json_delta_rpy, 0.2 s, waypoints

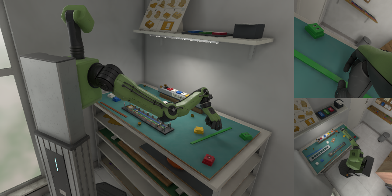R 444 -619 871, 2 -2 -100, -52 -85 0, 12, tips 18 28 107, 17 66 108, 6 44 74, -10 40 66. Base. Camera -591 -720 1483, 81 43 -40, 47 -88 1

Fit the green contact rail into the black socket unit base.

{"arm": {"position": {"x": -2.2, "y": -1.4, "z": -2.7}, "rotation": {"roll": 0.2, "pitch": 0.3, "yaw": -0.2}, "thumb": {"thumb_x": 0.3, "thumb_y": -0.6, "thumb_z": -0.5}, "index": {"index_x": 0.1, "index_y": 0.3, "index_z": -0.2}, "middle": {"middle_x": -0.1, "middle_y": -0.1, "middle_z": 0.7}, "ring": {"ring_x": -0.5, "ring_y": -0.1, "ring_z": -0.1}}}
